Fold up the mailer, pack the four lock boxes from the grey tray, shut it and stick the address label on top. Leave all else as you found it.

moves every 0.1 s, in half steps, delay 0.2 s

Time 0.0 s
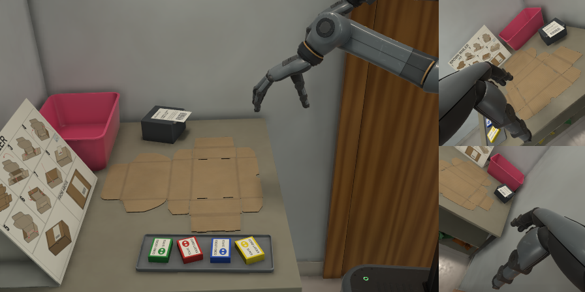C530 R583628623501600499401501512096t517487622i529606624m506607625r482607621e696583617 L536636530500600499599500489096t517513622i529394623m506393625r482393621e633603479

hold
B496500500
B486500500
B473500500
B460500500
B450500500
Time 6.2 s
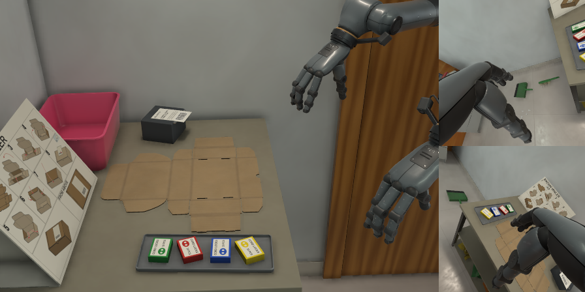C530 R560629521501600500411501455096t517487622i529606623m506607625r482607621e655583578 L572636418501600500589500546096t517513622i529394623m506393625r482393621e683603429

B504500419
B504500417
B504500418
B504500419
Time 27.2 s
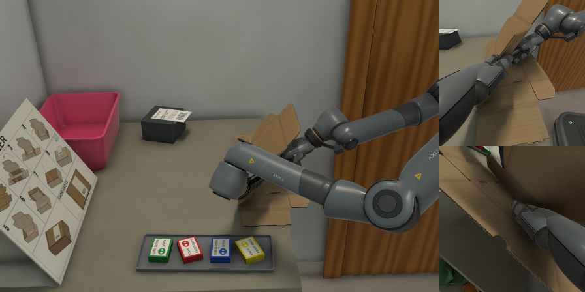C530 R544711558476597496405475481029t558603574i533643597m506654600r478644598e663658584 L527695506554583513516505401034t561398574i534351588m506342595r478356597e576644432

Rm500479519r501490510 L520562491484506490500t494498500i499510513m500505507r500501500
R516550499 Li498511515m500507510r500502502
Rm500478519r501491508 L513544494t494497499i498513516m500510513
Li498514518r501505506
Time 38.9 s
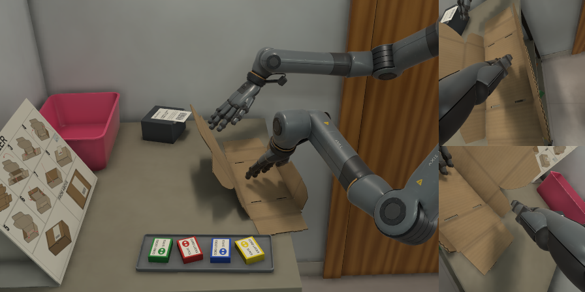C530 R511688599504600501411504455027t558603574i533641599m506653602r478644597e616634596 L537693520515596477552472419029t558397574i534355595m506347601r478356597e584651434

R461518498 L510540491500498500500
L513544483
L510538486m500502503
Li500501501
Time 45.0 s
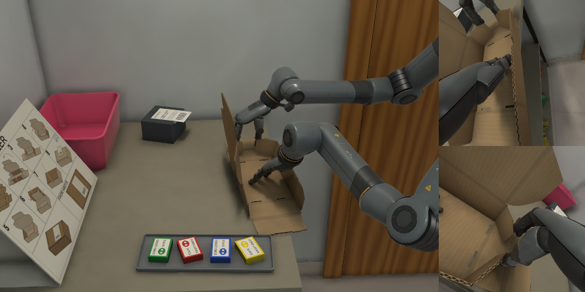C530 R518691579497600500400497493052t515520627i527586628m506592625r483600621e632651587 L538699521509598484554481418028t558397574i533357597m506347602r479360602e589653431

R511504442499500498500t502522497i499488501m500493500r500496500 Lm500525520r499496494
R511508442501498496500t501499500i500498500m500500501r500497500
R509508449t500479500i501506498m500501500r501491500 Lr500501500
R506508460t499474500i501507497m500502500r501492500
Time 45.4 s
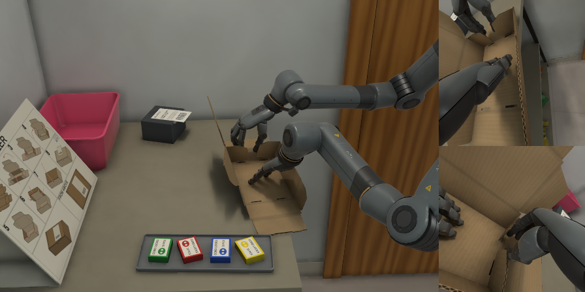C530 R521691566499600500400499493027t517536624i526578628m506582624r483592621e633653583 L538699521509598484554481418028t558397574i533357597m506347601r478358600e589653431

R503506476t500494498i499491497m500487500r501485500
R500504487t500491498i500494497m500496500r501494500 Lr499495494
R495500512t500488498i500502498m500505500r500503500 Lr499495493
R488496542500502500500t500483499i501510499m500512500r499508500 Lr499494492
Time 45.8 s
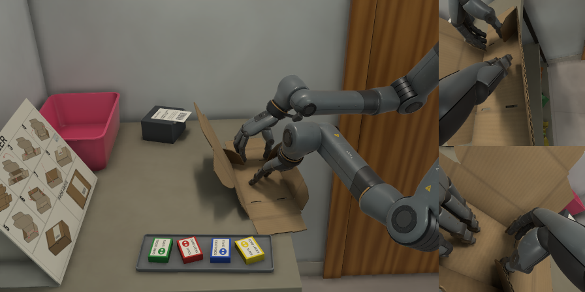C530 R522691560499600500400499492041t517518624i526575625m506576625r485579621e633655580 L538699521509598484554481418028t558397574i533357597m506347602r479360603e589653431

R481496571501502502500t500492499i501506499m500504500r500502500 Lr500496495
R481502590t501492500i501508500m500504500r500504500 Lr500501500
R484502574t500493501i501510501m500508500r499508500 Lr500501500
R490502535t500492501i501512501m500512500r499513500
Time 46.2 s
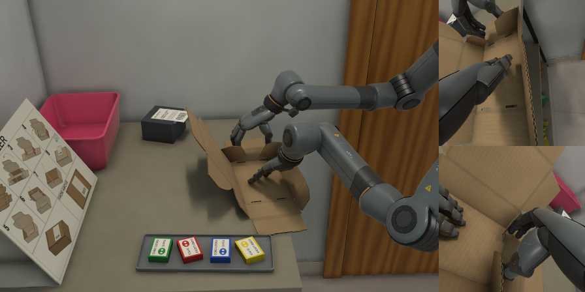C530 R520691571499600500400499493064t517504622i527583623m506585625r484585621e633653583 L538699521509598484554481418028t558397574i533357597m506347602r478357599e589653431

Rt500496501i501509501 Lr500496494
R497502499 Lr499495493
Lm500524519r499495493
Lr500496495
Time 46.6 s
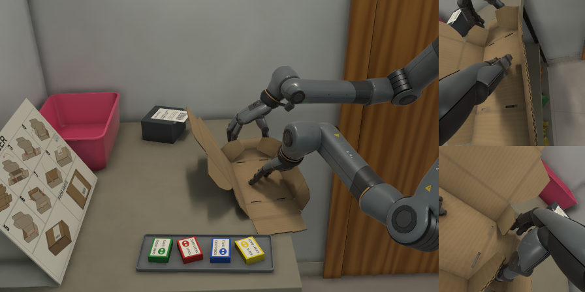C530 R519691578498600500400498493084t517496624i528597625m506597625r483597621e632651587 L538699521509598484554481418028t558397574i533357597m506347602r479359601e589653431

R497494503t500503500i500497500m500497500r500497500 Lr500501500
R495464510499496498500t500508500i499492500m500491500r501492500
R494440513499490498500t500511500i499489500m500488500r501489500
R492450509500480500500t500510500i499490500m500488500r501489500 Lr499496494
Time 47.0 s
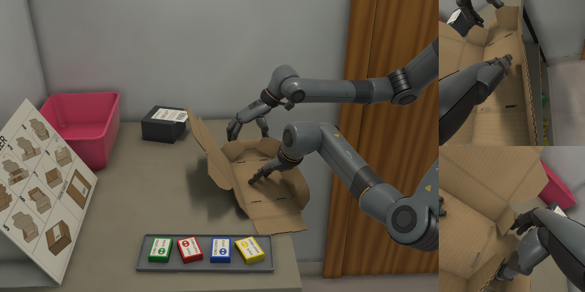C530 R519689578499600500400499493081t517498624i528595625m506595625r483596621e632651587 L538699521509598484554481418028t558397574i533357597m506347601r479359602e589653431

R492476502500470500500t500510500i499490500m500488500r501489500 Lr499495493
R492486496499466498500t500510500i499489500m500488500r501489500 Lm500523519r499495493
R492488496501464497500t500509500i499489500m500495500r501490500
R490488495501464497500t500508500i500495500m500495500r500495500 Lr500501500
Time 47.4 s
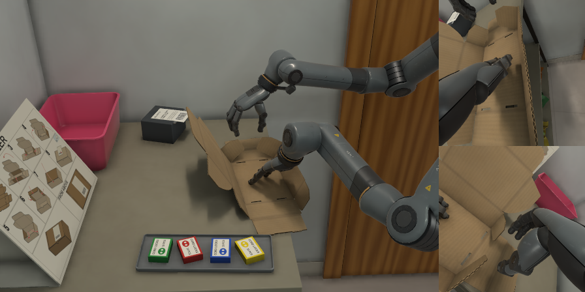C530 R518680579499600500403499475054t517510624i527582625m506580625r484582621e629646592 L538699521509598484554481418028t558397574i533357597m506347601r478359601e589653431

R489490493499464498500t500508500i499494500m500495500r500494500
R487492494500466500500t500500499i500497499m500497499
R487494494501466504500t500504499i499493499m500496499r500496500 Lm500523520r499496494
R489496493502466506500t500503500i500498500m500498500 Lr499495493
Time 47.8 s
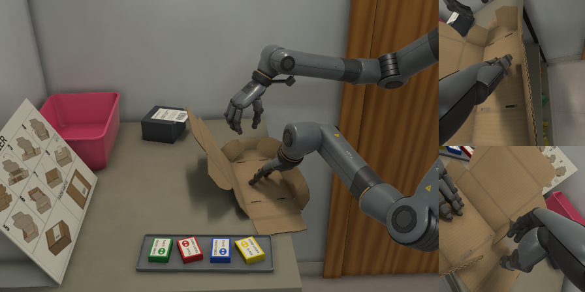C530 R516677578500600500413500450036t517520624i526573625m506573625r485573621e624641595 L538699521509598484554481418028t558397574i533357597m506347601r479360603e589653431

R491498492503466510500t500504500i500498500m500499500 Lr499495493
R491500492504466511500t500501500i500501500m500499500
R489502493503466510500t500501500i500499500 Lm500523520r500497496
R487500494503468510500i500501500 Lr500501500
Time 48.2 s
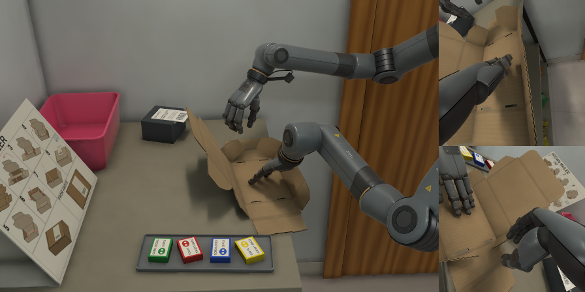C530 R514676576492600501431496427030t517523623i526570624m506571624r485571621e620637596 L538699521509598484554481418028t558397574i533357597m506347601r478358600e589653431

R489502491503468510500 Lm500523519
R489502491506466511500 Lm500524520r500501500
R487502492504466511500 Lr500496494
R487502492503466510500 Lm500523519r499495493
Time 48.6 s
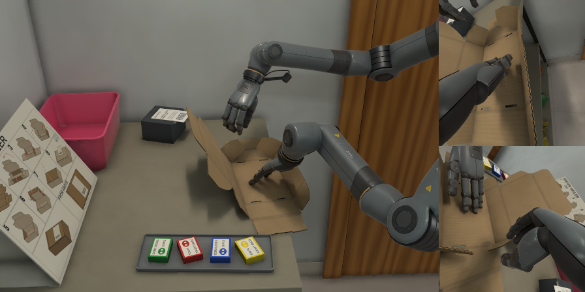C530 R512676574484599501452493412030t517524624i526570625m506570624r485571621e616634595 L538699521509598484554481418028t558397574i533357597m506347602r479360603e589653431

R489502491503466510500 Lr499494492
R487502494504468511500 Lr500496495
R488504495504468511500 Lr500501500
R490506495505466509500 Lr500501500
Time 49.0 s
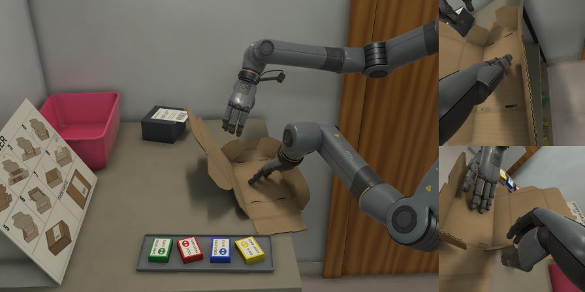C530 R510675572475597498477493403030t517524624i526570625m506570624r485571621e611631593 L538699521509598484554481418028t558397574i533357597m506347601r478357599e589653431

R492512494505470509500m500501500r500498500 Lr500501500
R494528496502482506500t500504499i500498500m500499500 Lr500496494
R497544497t500501500 Lr499495493
R500556500t500503500m500499500 Lr499495493
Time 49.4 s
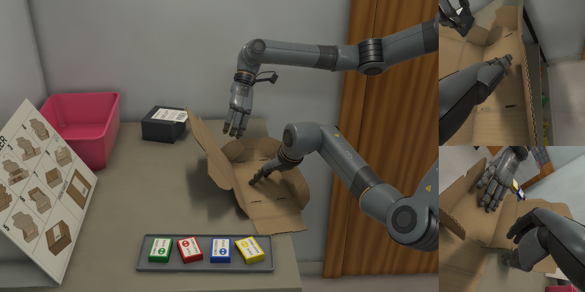C530 R509678571470595495497494400030t517524623i526570625m506570624r485569621e607629591 L538699521509598484554481418028t558397574i533357597m506347602r479360602e589653431

R503554501t500506499i500497499m500498500
R500534500t500501500i500499500m500500501 Lr500501500
Rt500498500i500501500
Lm500523518
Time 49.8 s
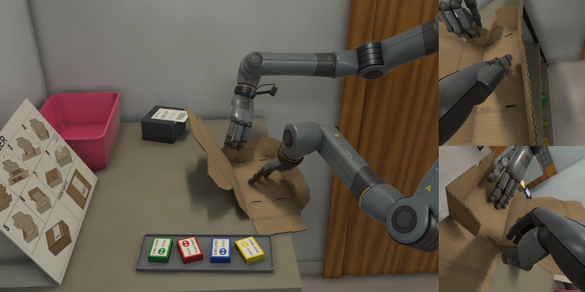C530 R509687571470595495498494400023t517528623i525568624m506569624r485569621e607630589 L538699521509598484554481418028t558397574i533357597m506347601r478358600e589653431

Rt500501501i500498501m500496500r500499500 Lr499496494
Rt500503500i500496500m500494499 Lr499495493
Rt500504500i500495500m500494499 Lm500523519r499495493
Rt500505500i499494500m500494500 Lr499495493
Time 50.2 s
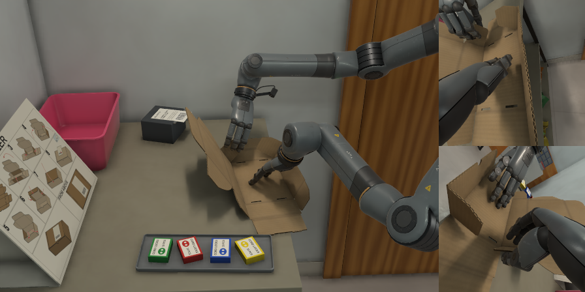C530 R509688571470595495498494400025t517526624i525568625m506568625r485569621e607631588 L538699521509598484554481418028t558397574i533357597m506347601r479360602e589653431

Rm500495500 Lr500497496
Rt500504500i500495500m500495500 Lm500525520r500501500
Rt500499500i499494500m500495500
Ri499494500m500499500 Lr500501500
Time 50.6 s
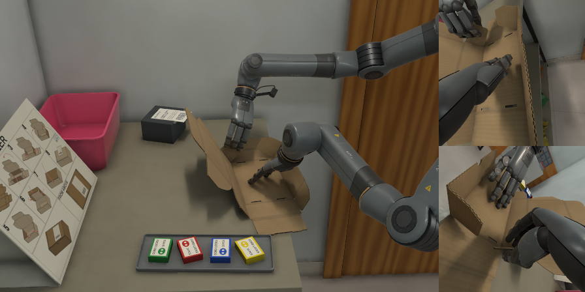C530 R509688571470595495498494400014t517531624i525562625m506560625r485569621e607631588 L538699521509598483554481418028t558397574i533357597m506347601r478357599e589653431

Ri499494500 Lm500525521r500496495
Rt500502499m500498499 Lm500526521r499495494
Rt501507499i500498499m500497499r500498499 Lr499495493
Rt501510498i500497498m500496499 Lm500524520
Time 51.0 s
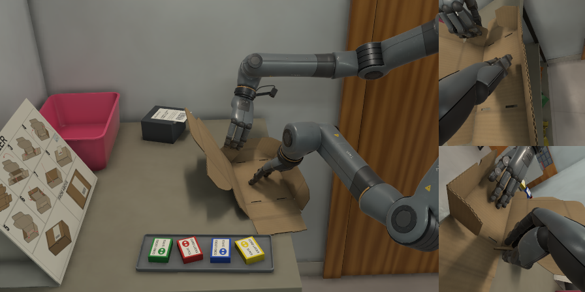C530 R509688571470595495498494400012t517529624i524555625m506559625r485569621e607631588 L538699521509598484554481418028t558397574i533357597m506347601r479359602e589653431

Rt501511497i500496497m500495498 Lr500500499
Ri500497498m500494497 Lr500501500
Rt501507498m500492497 Lm500525521
Ri500499500r500498500 Lr500496495
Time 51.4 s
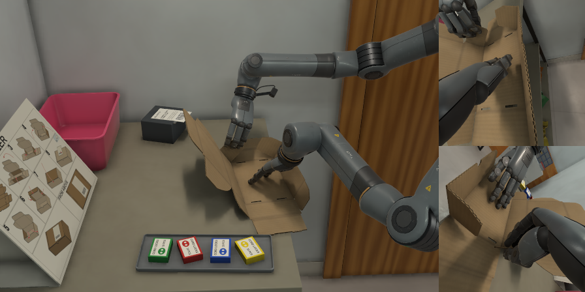C530 R509687571470595495498494400004t517535623i524551623m506560625r486568621e607631588 L538699521509598484554481418028t558397574i533357597m506347601r479359601e589653431

hold
R500506500 Lr499495493
R510512486499500504500r500497499 Lr500500499
R524520476499502511500
R532528469499502515500i500498500r500499500
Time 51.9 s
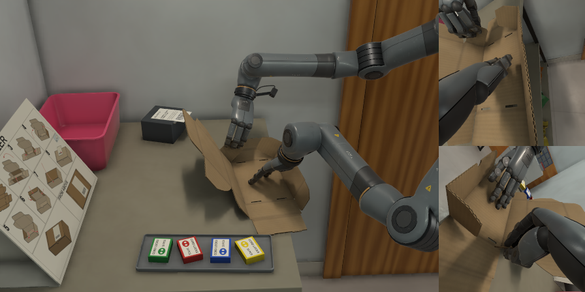C530 R509687570469595495498494400004t517535623i524550623m506559625r486567621e607631588 L538699521509598484554481418028t558397574i533357597m506347601r478358600e589653431

R529532472497500516500i500498499m500497499 Lr500496495
R517532482497500509500t501506499i500497499 Lr499495493
R505530490i500495498r500499500 Lr499495493
R498530494t500504499i500496498m500501500
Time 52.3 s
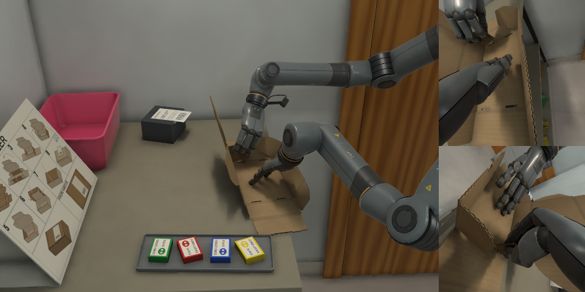C530 R515691565460591494498493400000t517536622i524551623m506554623r486565621e618640591 L538699521509598484554481418028t558397574i533357597m506347602r479360602e589653431

R496532499i500495498m500500501 Lr500501500
R496532499t500505498 Lr500501500
R497530499m500499500 Lr500501500
R498528501t501507498i500497499r500499500 Lr499495494
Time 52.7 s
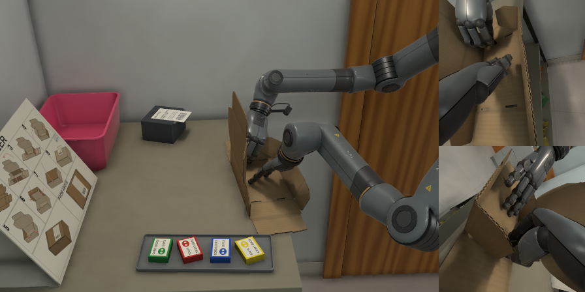C530 R516697564458591494498492400000t516536623i524551623m506554623r486565621e620642590 L538699521509598484554481418028t558397574i533357597m506347601r478358600e589653431

Lr499495493
Lr499495493
Lr500500499
Rt502514496i500496499m500498499r500499500
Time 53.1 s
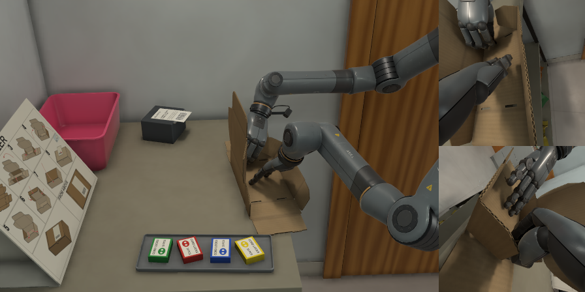C530 R516697563458590493498492400000t516535623i524550622m506553623r486564621e619642589 L538699521509598483555481418028t558397574i533357597m506347601r478358600e589653431

R497528503t504526489i499489495m500495497r500497499 Lr500501500
R496530501t506537481i499482491m500491495r500495499 Lr500496495
Lr499495493
R496532501r500497499 Lr499495493
Rt506536480r500497499
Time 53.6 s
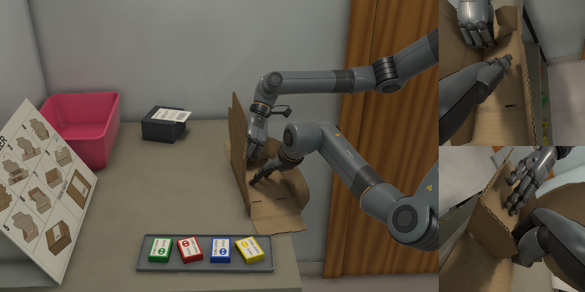C530 R516697563458590493498492400000t516537622i524550623m506551622r486560620e619642589 L538699521509598483555481418028t558397574i533357597m506347601r479360602e589653431

Lm500526521r500497496
Lr500501500
hold
Lr500501500
Lr500496494
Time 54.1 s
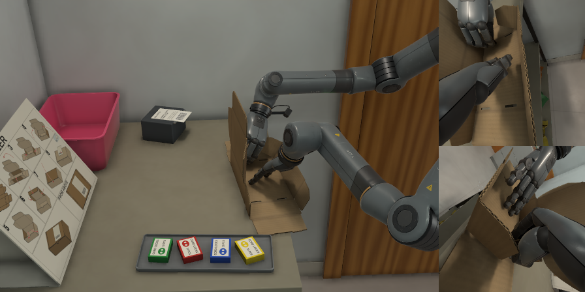C530 R516697564458590493498491400000t516537622i524550623m506551622r487557619e619642589 L538699521509598483555481419028t558397574i533357597m506347601r479359601e589653431

L501524491r499495493
L494504500r499495493
L485484500487504487500m500526520
L479480473491514490500r500501500
L476486445496526495500m500516509
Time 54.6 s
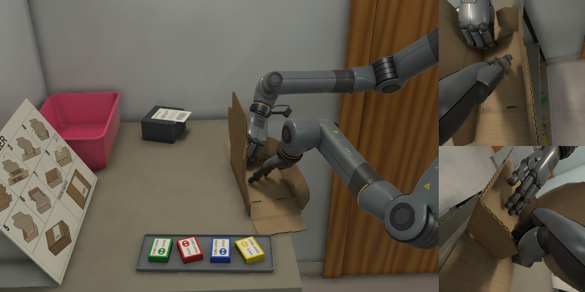C530 R516697564458590493498491400000t516537622i524550623m506551622r487557619e619642589 L537696521511598481554478418022t558397574i533357597m506359613r478358600e586652433

L473488429501532497500m500503502
R498530501 L472484427506534500500m500489493r499495494
L475484428506532500500m500478484
L482488426506524500500m500479483
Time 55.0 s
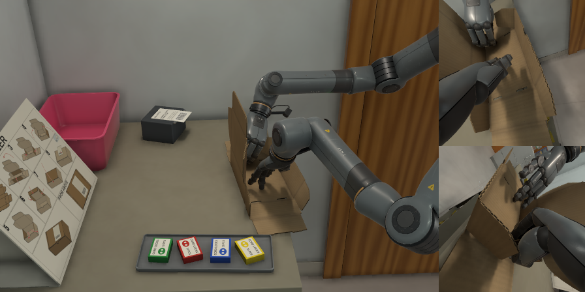C530 R516697564458590493498492400000t516537622i524550623m506551622r487557619e619642589 L534692510508598480537479410016t558397574i533357596m506371620r479361604e585649425

L499494418504506501500
L513498410502490499500m500494494r500501500
L518498406502484499500e566486430
L520500405502482499500
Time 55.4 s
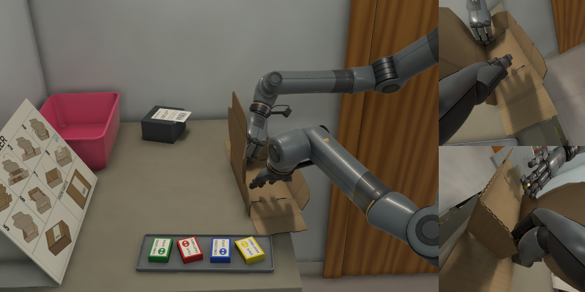C530 R516697564458590493498491400000t516537622i524550623m506551622r487557619e619642589 L533689492504599484527484405027t558397574i533357596m506349603r478358600e589644411

L521500409502482499500r499495494
L518500419502482499500
L507502449502476499500
L498504480503470501500
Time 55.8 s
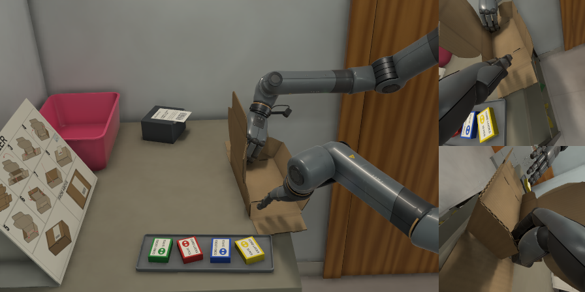C530 R516697564458590493498491400000t516537622i524550623m506551622r487557619e619642589 L538688472505599487539487409028t558397574i533357596m506348602r479360602e604639396

L493504498503466503500r500501500
L492504507503466503500
L489504510505466503500
L485504513505466503500r499495494
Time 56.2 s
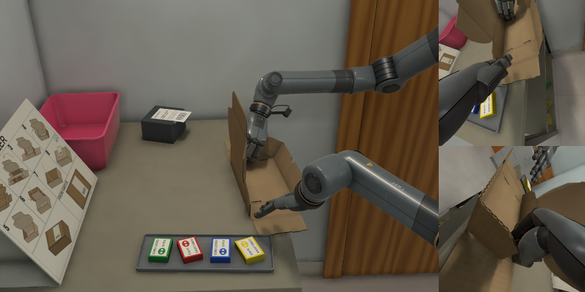C530 R516697564458590493498491400000t516537622i524550623m506551622r487557619e619642589 L539688467505600492559490420028t558397574i533357596m506348602r479360602e614639392

L482506516503466503500
L480508517503466503500
L475508521501466502500
L472510524500468500500
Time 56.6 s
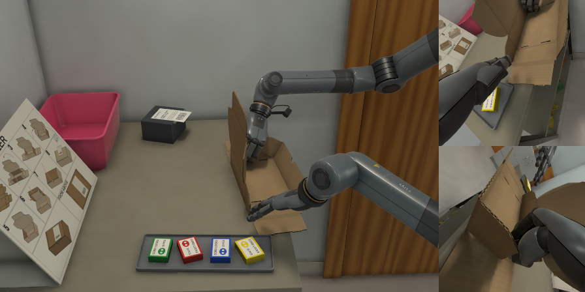C530 R516697564458590493498491400000t516537622i524550623m506551622r487557619e619642589 L537688470504600496578494438028t558397574i533357596m506348602r479359601e619645397

L467510528501466502500
L467512528501466502500r500501500
L467512529501466502500r500497496
L466512530500466500500
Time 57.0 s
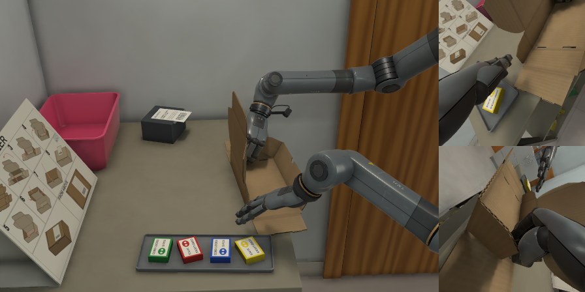C530 R516697564458590493498491400000t516537622i524550623m506551622r487557619e619642589 L531690476504600499593496463028t558397574i533357596m506348602r479359601e617654409

L466512530498466501500
L469510527498470501500
L480508517500482500500
hold
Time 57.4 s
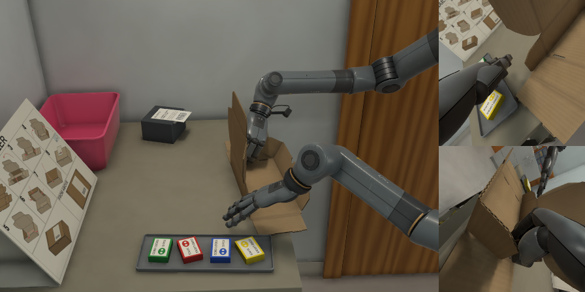C530 R516697564458590493498491400000t516537622i524550623m506551622r487557619e619642589 L525691481503600499599497485028t558397574i533357596m506348602r478359601e614658418

hold
Lr500501500
Lr500497496
hold
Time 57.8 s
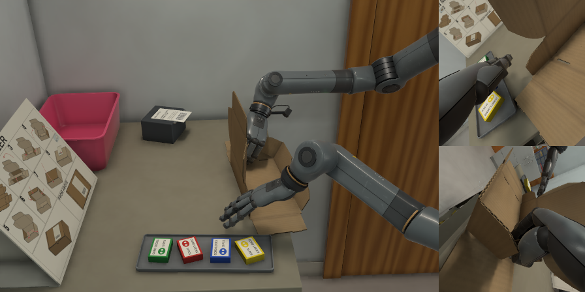C530 R516697564458590493498491400000t516537622i524550623m506551622r487557619e619642589 L524692482503600500599497490028t558397574i533357596m506348602r478359601e613660422

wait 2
Lt501500500r500499499
Lt515511506i500502502m500501501r500499498
Lt528545523i499506505m500506504r500501500
Lt514583539i499510508m500512505r500504501
Lt472610537m500517504r501506501
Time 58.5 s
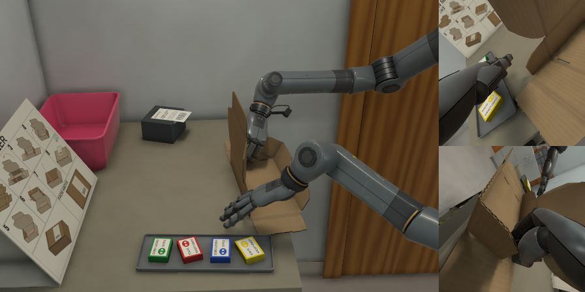C530 R516697564458590493498491400000t516537622i524550623m506551622r487557619e619642589 L524692482503600500599497490029t561398575i533358597m506348602r479359601e613660422

L494504502t440600516i499507505m500515501r501507501
L494504502500500500500t445565498r500502498
Lt464533488r500501499
Lt485513491r500502500
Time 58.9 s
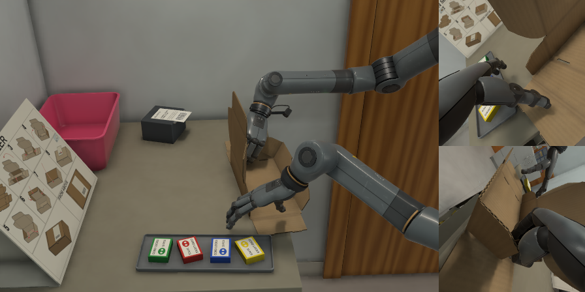C530 R516697564458590493498491400000t516537622i524550623m506551622r487557619e619642589 L524692482503600500599497490096t554504619i532368605m506366608r479366604e613660422

L494504502t492506495
hold
L497506509t498500500i500501501m500501501r500501501
L502514537500498500500
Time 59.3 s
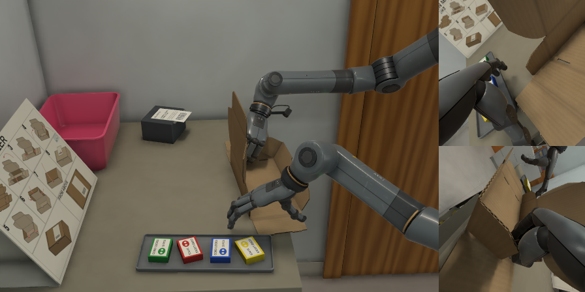C530 R516697564458590493498491400000t516537622i524550623m506551622r487557619e619642589 L524692482502600500599498490096t519536607i532370606m506369607r479369604e613660422

L511520561500494500500t499500500i500501500
L527518565499494498500t500500499
L542514552499494498500m500499500r500500499
L557510538500496500500
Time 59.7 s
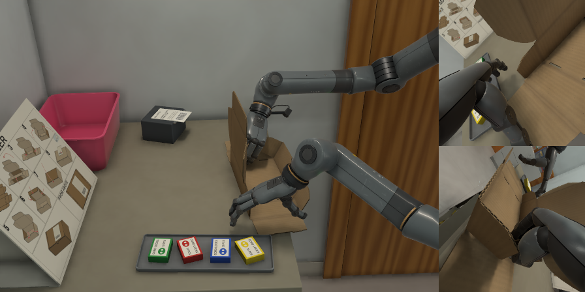C530 R516697564458590493498491400000t516537622i524550623m506551622r487557619e619642589 L526694491502600500600498492096t516536607i532371607m506370608r480370605e613662429

L563508532501498502500t500501499i500499499m500499499
L553508533501494504500i500499500
L536508533499488504500
L516508531499478503500e508506531
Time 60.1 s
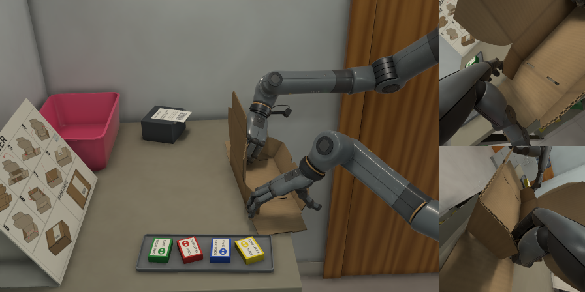C530 R516697564458590493498491400000t516537622i524550623m506551622r487557619e619642589 L539695499501600500600499496096t517536607i532370606m506369608r480370604e621663431

L502508527499472503500t500497502i499504503m500503503r500503503e491504530
L490504516501482502500i500503502m500501501r500504504e485502519
L482502504500494500500t500491507i500507504m500504502r501506505
L479498500500498500500t499481512i500512507m500507503r501505504
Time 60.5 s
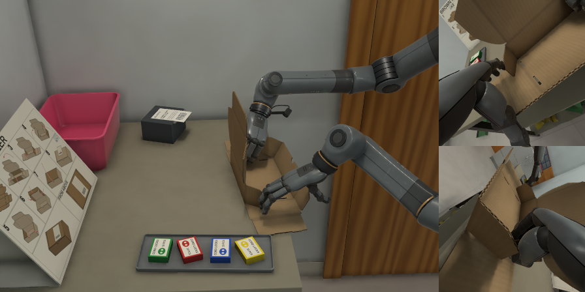C530 R516697564458590493498491400000t516537622i524550623m506551622r487557619e619642589 L543696504497600500599503512096t517535607i532371607m506370608r480371605e621664437

L479498500t499478512i499513508m500508504r500504503
L479500500498500501500t500477510i500513507m500508504r500503503
L479502499498500501500t500483506i500508504
L479500500501498502500t501485505i500508504m500505503r500503503
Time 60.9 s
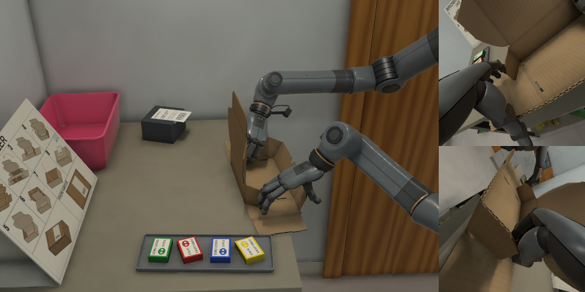C530 R516697564458590493498491400000t516537622i524550623m506551622r487557619e619642589 L540695504497600500599503514096t516521617i531381613m506376611r480376610e620664438

L479500500t500489504i500507503m500504503r500503502
L479500500498498501500t500491503i500507503m500504503r500503502
L479498500498496501500t500486502i500516506m500514508r501505503
L481498500500496500500t500480499i499518506m500515507r501510506e483498499
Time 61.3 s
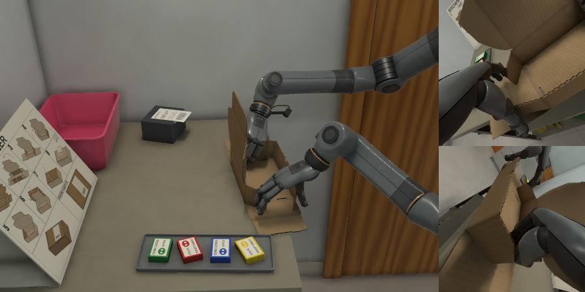C530 R516697564458590493498491400000t516537622i524550623m506551622r487557619e619642589 L537694504495600500599505515096t516502624i529391619m506382615r481380613e618664438

L481498500500496500500t501476499i499520507m500522508r501514507e477496495
L480498502500496500500t501474498i499521504m500518504r502517505e481496500
L480498502499494498500t501481496i499518500m500517501r502518503
L480498502499494498500t500494498i500510499m500508500r501515501
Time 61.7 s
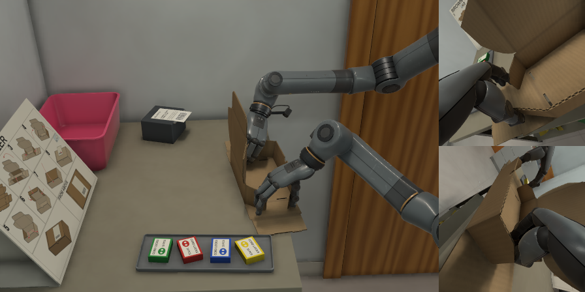C530 R516697564458590493498491400000t516537622i524550623m506551622r487557619e619642589 L534693503494600499598506518062t516483626i528409625m506398623r482389618e614664439

L483498506499494498500t502486493i498520494m500521498r501512500
L489494518501494496500t502494497i499514497m500521499r501513500e474496511
L492492534500496494500t501498499i499509498m500516499r501512500e458492512
L494498548501498496500t500512502i501494501m500501500r501506500e448488515
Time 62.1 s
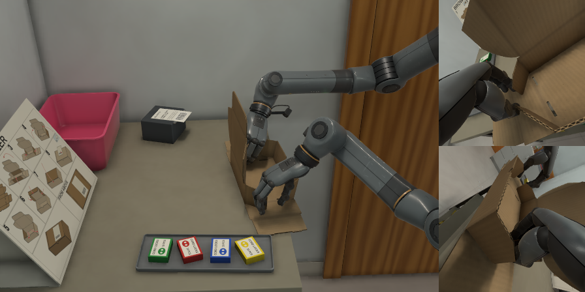C530 R516697564458590493498491400000t516537622i524550623m506551622r487557619e619642589 L531692504495600499597505522028t516466622i526427626m506416625r483409621e612663441

L494502559t500514503i501493501m500498501r501509500e452486522
L495504563t500521503i501487501m500491501r500503500e452484526
L494504561499502498500t500511502i500495501m500498501r501507500e457484529
L494506548t500515501i501490500m500493500r500499500e463484522
